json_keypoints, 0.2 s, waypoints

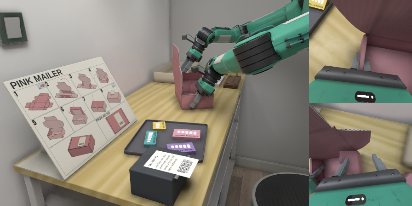R 680 -152 137, 54 16 -82, 28 -96 0, 72. L 614 73 24, 53 13 -83, 27 -96 2, 9. Base. Camera 545 1101 407, 22 -91 -34, -97 -22 -4
{"right": {"points": [614.6, -170.3, 235.6, 667.2, -107.5, 136.6, 692.6, -195.7, 136.7]}, "left": {"points": [549.8, 56.7, 124.6, 618.0, 58.7, 24.7, 610.1, 86.9, 24.2]}, "base": [0.0, 0.0, 0.000]}

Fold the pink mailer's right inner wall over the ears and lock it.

{"right": {"points": [614.7, -169.9, 235.2, 666.9, -106.3, 136.4, 692.7, -194.8, 136.1]}, "left": {"points": [549.1, 55.8, 118.4, 619.3, 60.0, 20.2, 611.9, 86.8, 20.0]}, "base": [0.0, 0.1, 0.000]}
